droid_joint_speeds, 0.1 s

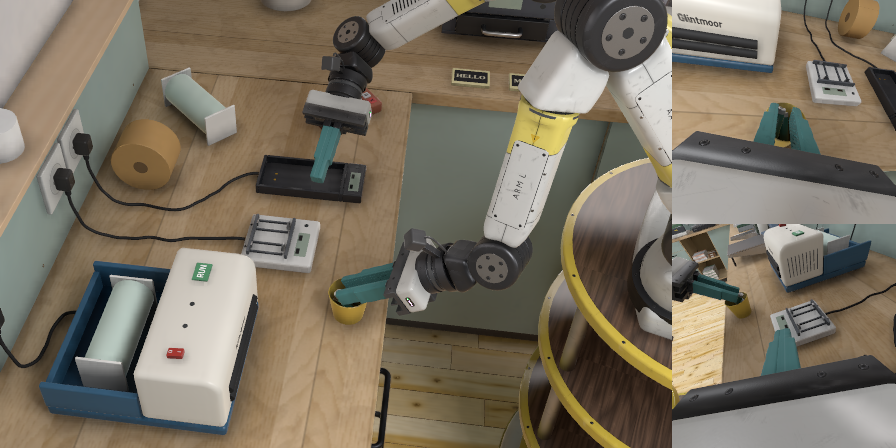R joints -3 60 10 69 52 64 61, 700 172 88, -11 89 -45, 99 13 0, 0. L joints -1 28 -42 142 -39 -52 19, 554 367 62, 81 10 -57, 12 -99 0, 19. Camera 212 1200 1100, 29 -65 -71, -91 -42 2

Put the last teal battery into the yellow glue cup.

[-0.01, 0.00, 0.00, 0.00, 0.00, 0.00, 0.02, 0.64, -0.12, -0.24, -0.03, 0.04, -0.01, 0.22, 0.00, 0.83]
